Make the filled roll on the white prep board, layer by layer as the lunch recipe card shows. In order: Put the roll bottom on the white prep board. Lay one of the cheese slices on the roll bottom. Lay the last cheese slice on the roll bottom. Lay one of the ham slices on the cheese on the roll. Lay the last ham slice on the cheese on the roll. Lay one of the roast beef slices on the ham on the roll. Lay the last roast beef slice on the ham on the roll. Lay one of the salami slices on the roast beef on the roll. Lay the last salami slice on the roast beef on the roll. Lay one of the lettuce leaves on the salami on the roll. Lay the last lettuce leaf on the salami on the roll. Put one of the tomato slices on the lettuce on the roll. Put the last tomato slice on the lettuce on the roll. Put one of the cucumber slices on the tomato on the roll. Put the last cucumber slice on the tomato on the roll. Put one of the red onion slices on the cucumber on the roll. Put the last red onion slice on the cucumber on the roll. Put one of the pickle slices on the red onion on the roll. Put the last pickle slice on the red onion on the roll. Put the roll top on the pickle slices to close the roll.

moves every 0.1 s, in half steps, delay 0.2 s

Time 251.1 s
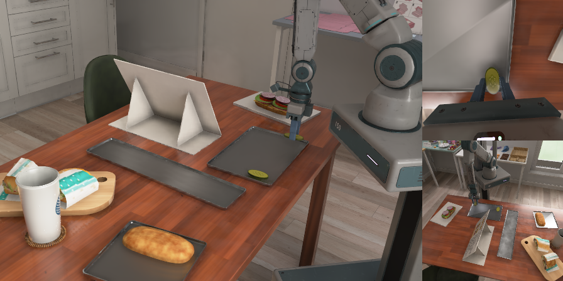C527 R578673603500600501540499592031e578527596

R498456586499512502500
R499454595499514502500
R499456597500516500500
R498462599498516499500
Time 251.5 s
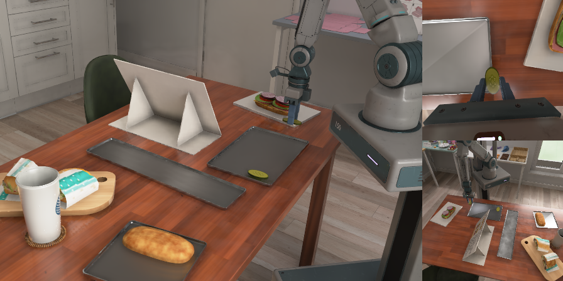C527 R578664617500600501546499589031e594522602

R497474603498516499500
R499488605500516500500
R499500605500516500500
R496506607500516500500
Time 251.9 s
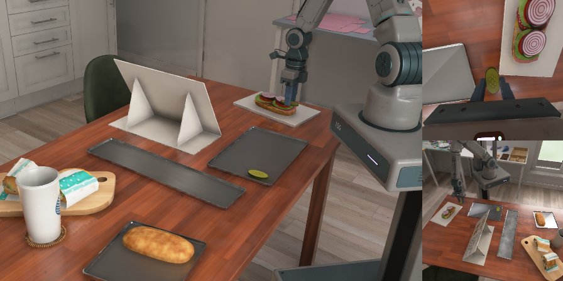C527 R578657639500600500556500583031e608521608

R499514603502514501500
R500522593502512501500
R500528564500508500500
R498534531
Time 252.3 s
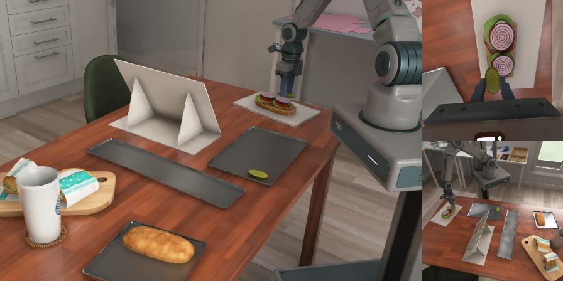C527 R578659661500600500565500576031e611530617

R500528508
R499516502502500501513
hold
hold
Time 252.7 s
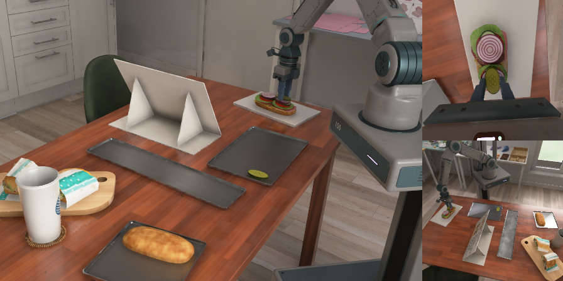C527 R578665667500600499567500574031e610538623

hold
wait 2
R499482498
R497466489
R490462460
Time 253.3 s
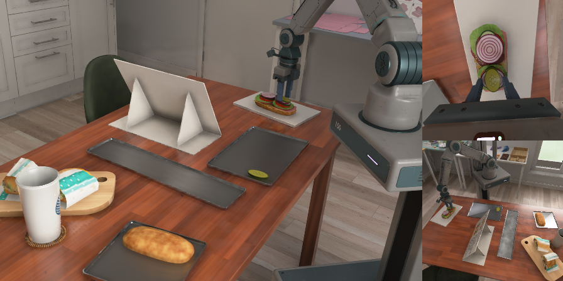C527 R578665667500600500567500574044e610539623

R482472429500498500500e493456465
R474482410500496500500
R472490402500494500500
R471496397500494500500
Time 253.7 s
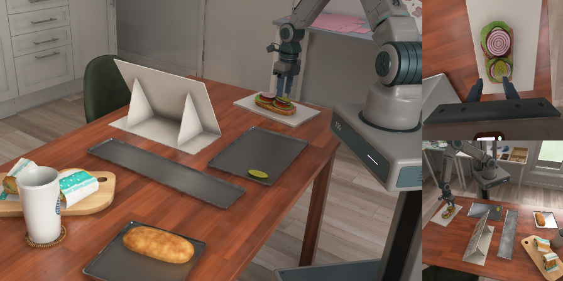C527 R576659662500600500567500574044e609531617

R472500395498494499500
R472504395498494499500
R472506397500492500500
R472510397500492500500
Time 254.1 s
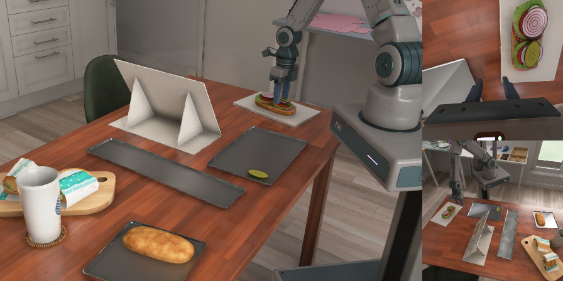C527 R570657641500600501564500577044e602523608

R472512397498494499500
R471514399498494499500
R471514399500494500500
R473514400500494500500
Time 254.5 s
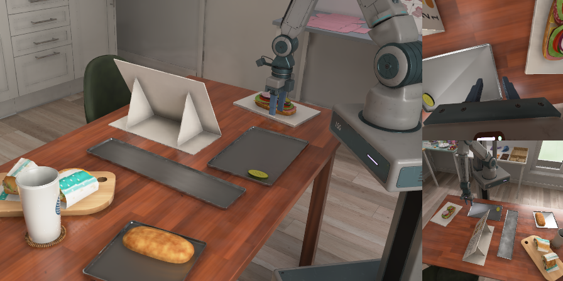C527 R563660616500600500559500580044e592520598

R473516400500494500500
R473518400500492500500
R473520398501492498500
R473520398501494498500
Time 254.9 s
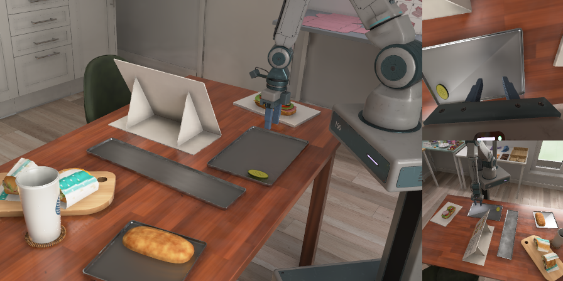C527 R557663595500600500556500583044e578520586

R471520399500494500500
R472522402498494499500
R472522402498494499500
R473522406
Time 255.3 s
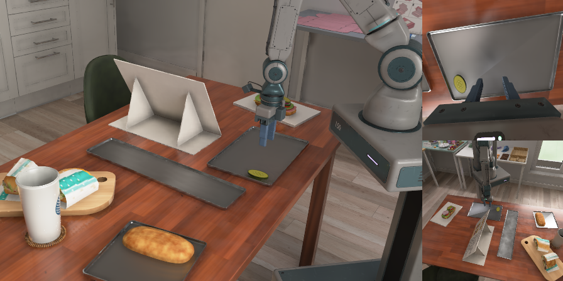C527 R551667576500600501552499585044e566522569

R477520415500498500500
R484522442
R491524471
R497518489
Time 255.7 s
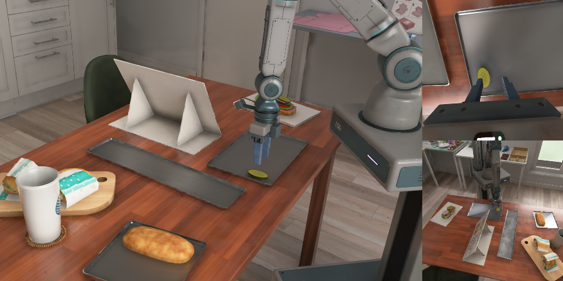C527 R545672554501600500549500587044e558526553

R499508496
hold
R500500500
hold
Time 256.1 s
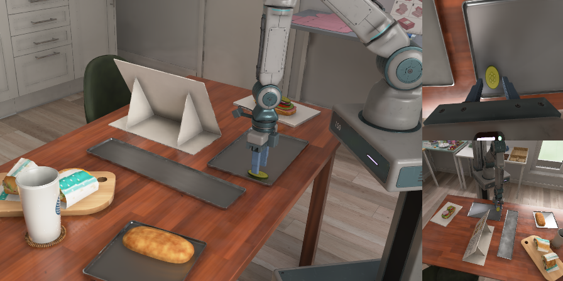C527 R544675549501600500549500587044e554530549

hold
R501514502500498500500
R501528502502498501500
R499526502
R500514500
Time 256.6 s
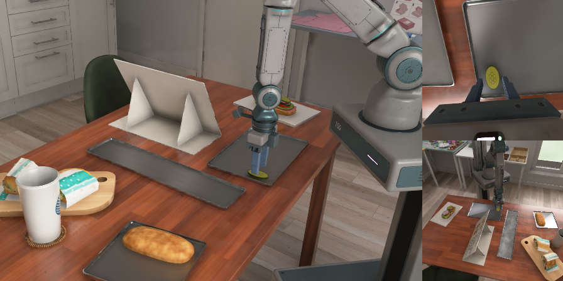C527 R544676550500600500548500588044e554531549

R499506502
hold
hold
R500500500500500500497
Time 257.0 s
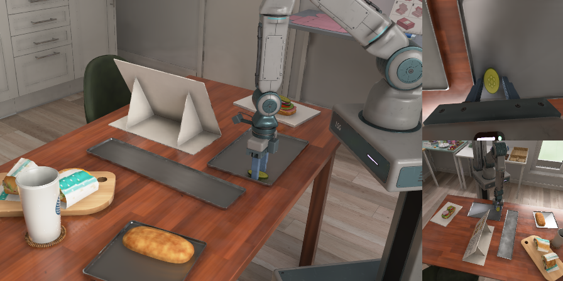C527 R544680550500600501548499588044e551534548

R500500500500500500496
hold
R500500500500500500497
hold
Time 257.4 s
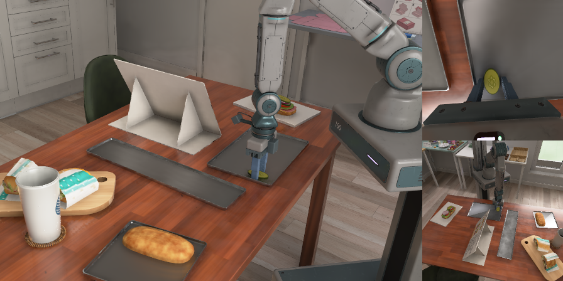C527 R544680550500600501548499588040e551534548

R500500500500500500497
hold
R500500500500500500497
hold
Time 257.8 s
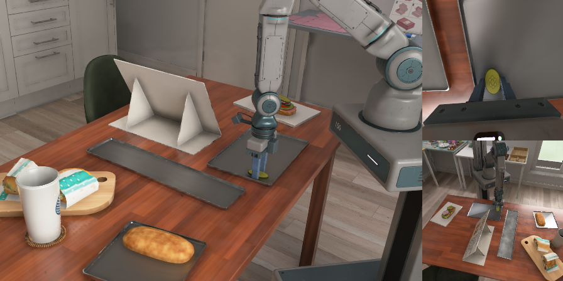C527 R544680550500600501548499588034e551534548

hold
hold
R500492500
R500484500
R500472500
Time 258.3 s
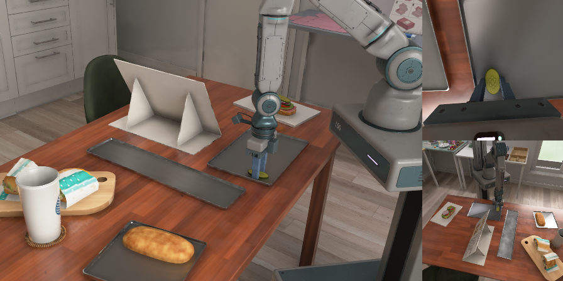C527 R544680550500600501548499588032e551534548

R502462501
R502458501
R500460500
R498476499
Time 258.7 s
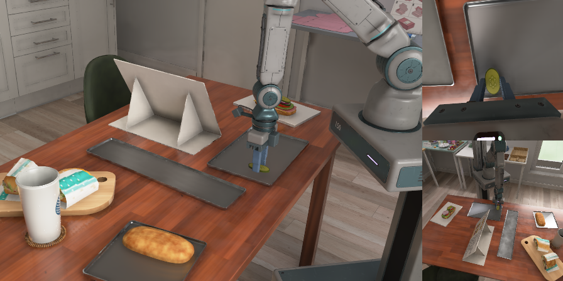C527 R544674550500600501548499588032e555529548

R500492500
hold
hold
R503490513
R504480530
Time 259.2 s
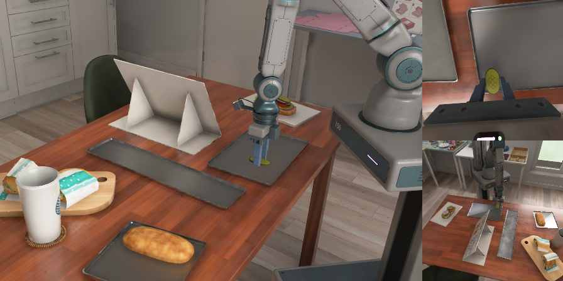C527 R544670550500600501548499588032e559525549

R509476560
R514480587
R516482604498504499500
R517484608500506500500e543490596
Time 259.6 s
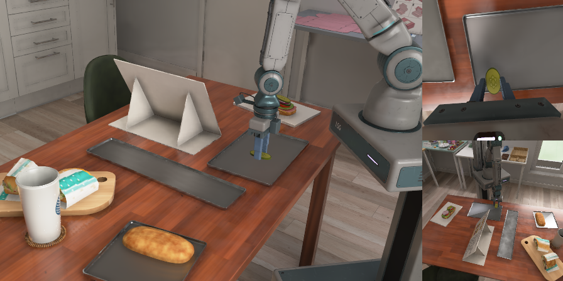C527 R545666556500600501548499588032e562522554

R516482610500506500500e548492591
R517482608500506500500e551494582
R515484607500508500500
R516486610500508500500
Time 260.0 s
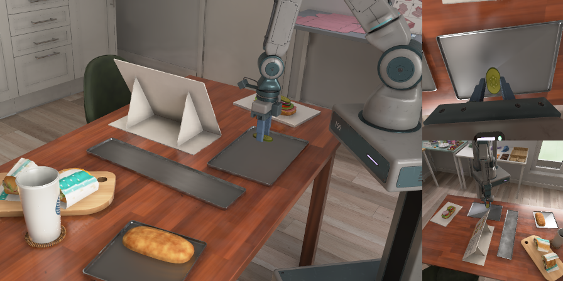C527 R548663576500600501550499586032e571519574

R516486610500506500500
R516488610500506500500
R517488608500508500500
R517490608499508502500
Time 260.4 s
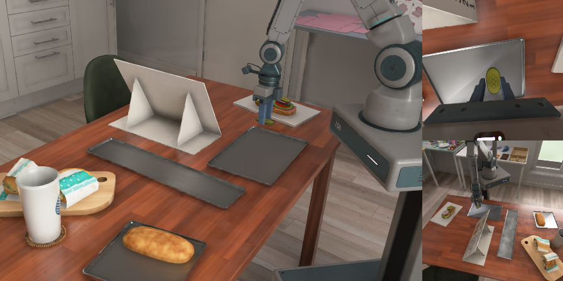C527 R552660599501600500555500584032e582519589

R516490610501506502500
R516492610502506501500
R516494610500508500500
R516496610500508500500
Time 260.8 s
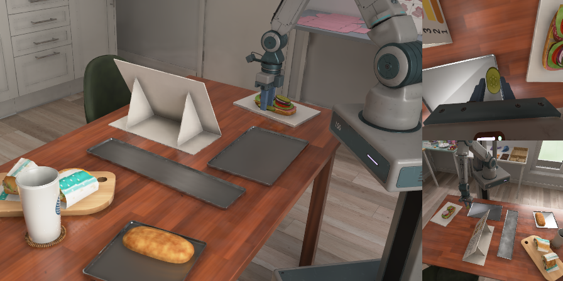C527 R556657626500600500559500580032e592522601

R516498610500508500500
R516502610502506501500e528540549
R516506610502506501500
R519510608500506500500
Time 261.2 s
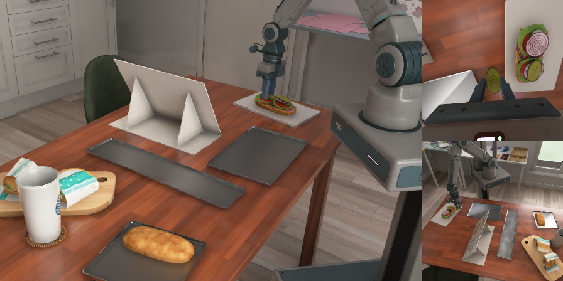C527 R560656649500600499564500577032e598528611

R516516602500504500500
R514526589
R508534556502502501500
R504536524
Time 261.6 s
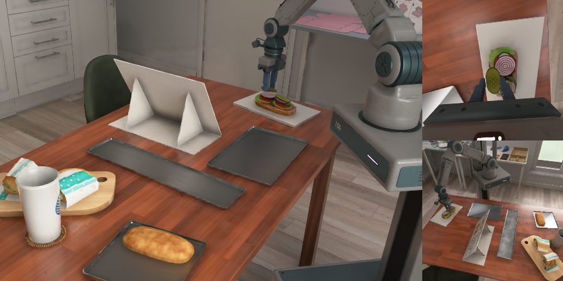C527 R564658672500600499567500574032e603540622

R501526504
R500514500502500501512
hold
hold
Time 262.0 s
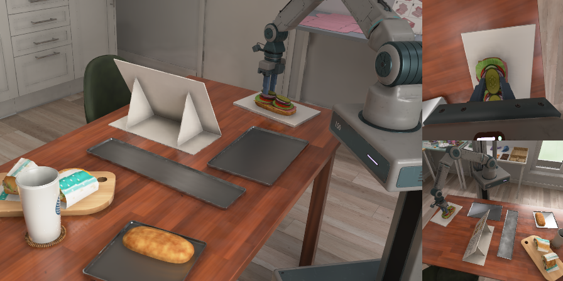C527 R565665679500600500567500574032e602548626

hold
hold
hold
R499480496
R495462486
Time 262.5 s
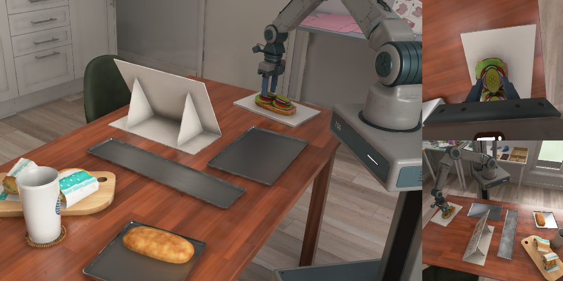C527 R565665679500600500567500574044e602548626

R483462456
R467474421
R458484400498498499500
R457490396498498499503e474458458
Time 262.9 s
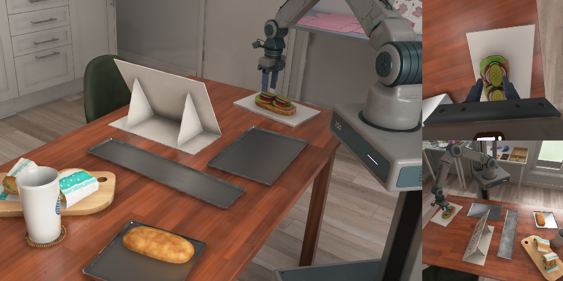C527 R563660675500600500567500574044e602542623

R460492394500496500500e472462457
R460492394500494500504
R458492394500494500500
R458494394498494499505
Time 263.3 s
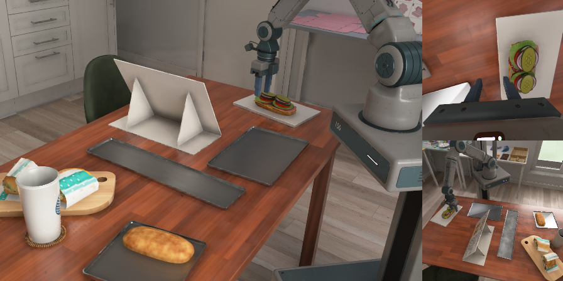C527 R554657654500600500566500575047e596533614

R458494394498494499500
R458496394498494499505
R458496394500494500500
R460496394500494500505
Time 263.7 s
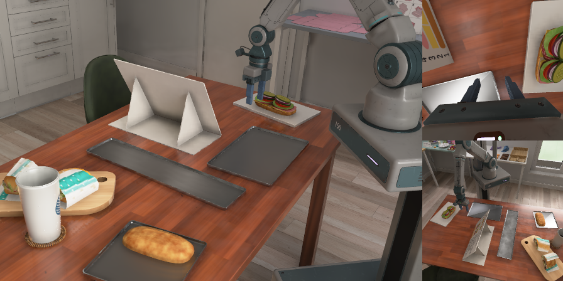C527 R545656631500600500563500578056e588526603

R458496394500494500500
R458498394498494499504e464492449
R458498394498494499500e466494450
R460500394500494500505e465496445
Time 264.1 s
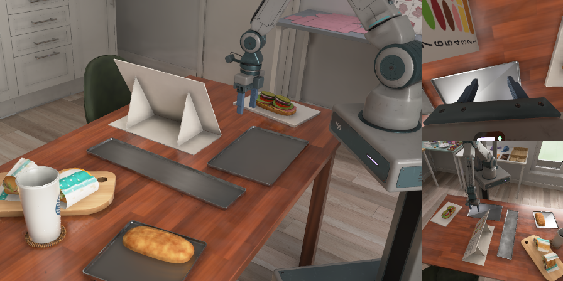C527 R536655609500600500559500581066e579522591

R458500394500494500500
R458502394500494500505
R458502394500494500500
R458504394500494500505
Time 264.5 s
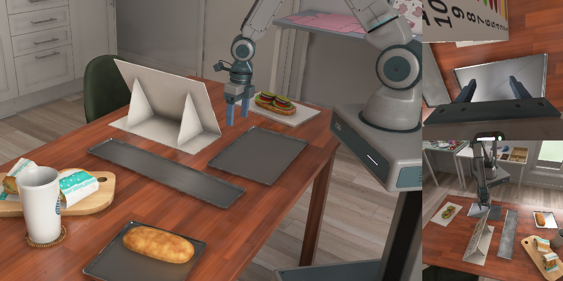C527 R527655586500600500555500583075e572521579

R458504394498494499500
R459506396498494499500
R457504396500494500500
R460506394500494500500
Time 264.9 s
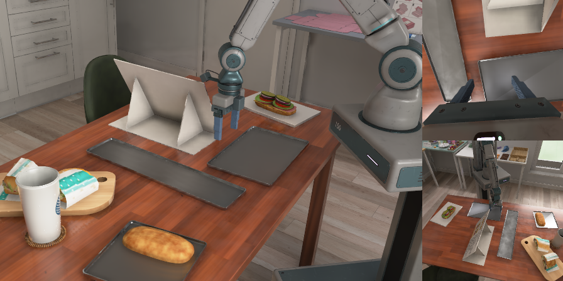C527 R518656563500600500552500586085e564523565

R458506394500494500500e471522445
R457506396500494500503e473524447
R458506394500494500500
R460506392500494500500
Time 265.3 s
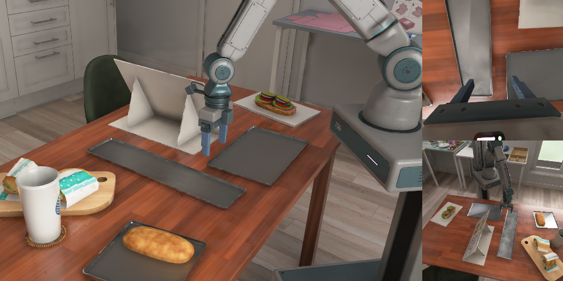C527 R509657541500600500548500588085e557527552

R460506394499494502500
R457508396498494501500
R457508396498494499500
R457508396500494500500
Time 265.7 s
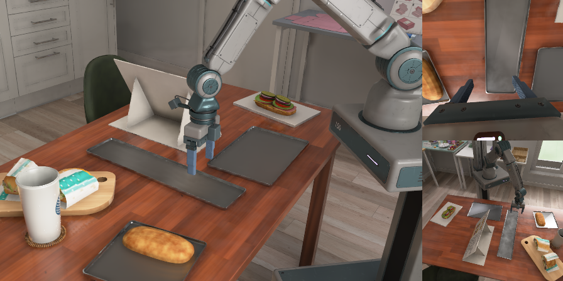C527 R500658518500600501544499590088e552533539

R460508394500494500500
R460508394499494502500
R457508396499494502500
R457510396e484570444
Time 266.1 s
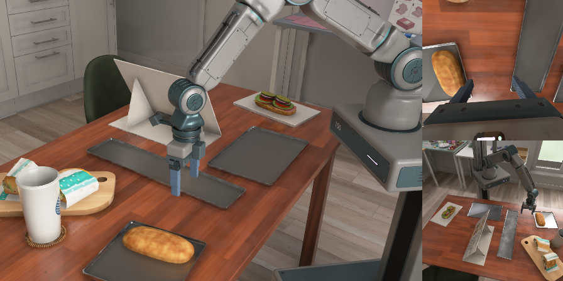C527 R490660496501600500540499592088e547543527

R459510398
R462510409
R476514436
R486520465
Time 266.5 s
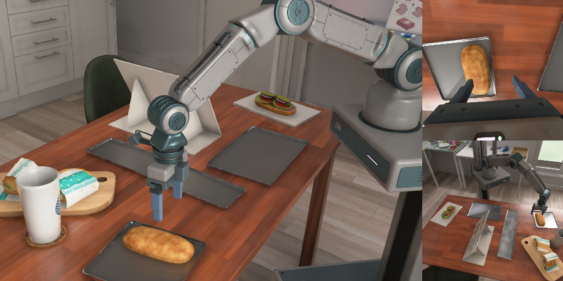C527 R481662474500600500538499593088e544558514

R493516488
R497508495
hold
hold
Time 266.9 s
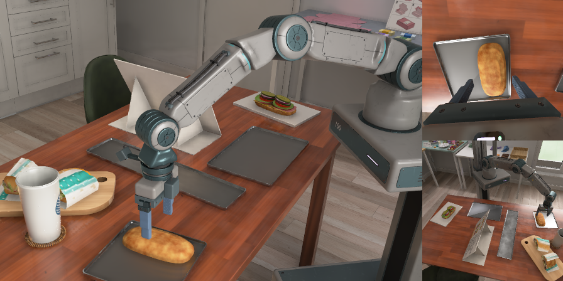C527 R477665464500600500538500593088e543568507

hold
R499522502
R499544502500498500500
R499554502
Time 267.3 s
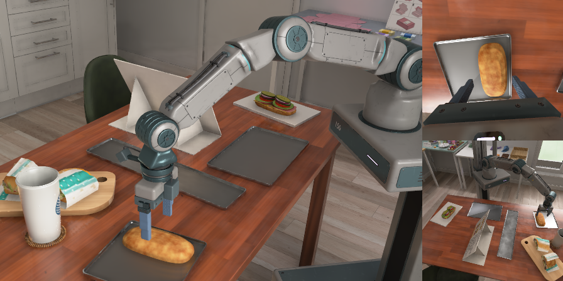C527 R477666464500600500538500593088e543568507

R499546502
R500530500
R500516500500500500495
R499506496
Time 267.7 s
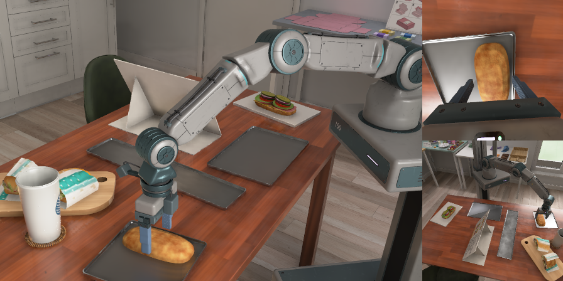C527 R477675464500600500537500593088e542575507

R498504493
R497508495
R499512498
R500510500
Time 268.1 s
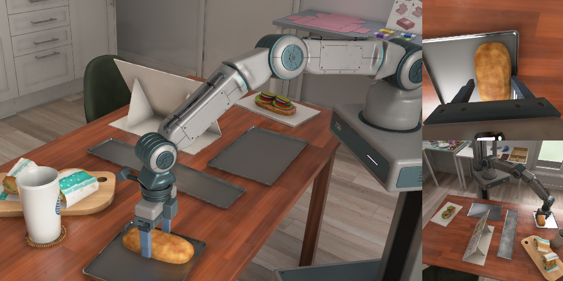C527 R477678463500600500537500593083e542578506

R500508500
R500506500
hold
hold
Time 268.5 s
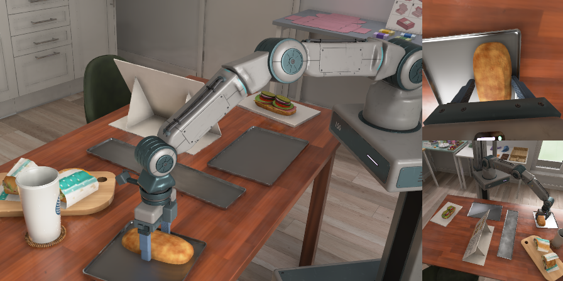C527 R477679463500600500537500593083e542580505

R500500500500500500480
hold
hold
hold
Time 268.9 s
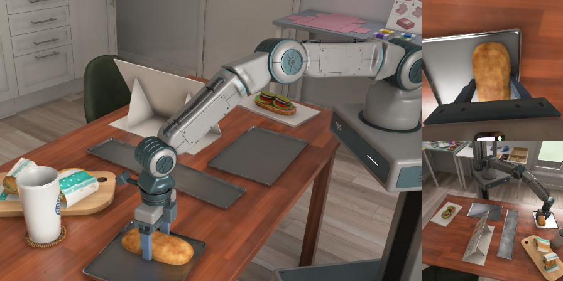C527 R477680463500600500537500593063e542580505

R499494502
R499488502
R500476500
R500466500
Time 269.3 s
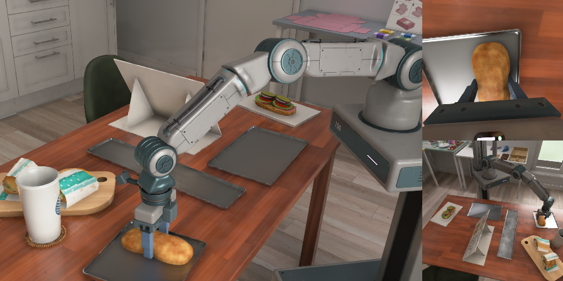C527 R477679463500600500537500593063e542580505

R500458500
R500456500
R500466500
hold
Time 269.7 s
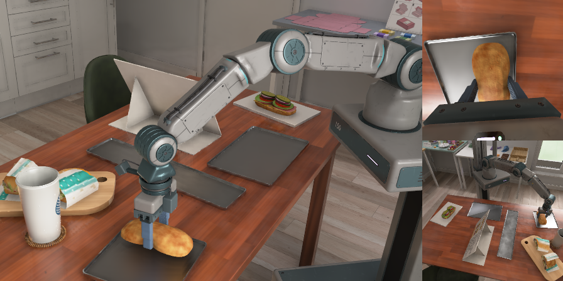C527 R477672463500600500537500593063e543575506

R500496500
hold
hold
hold
R507490512
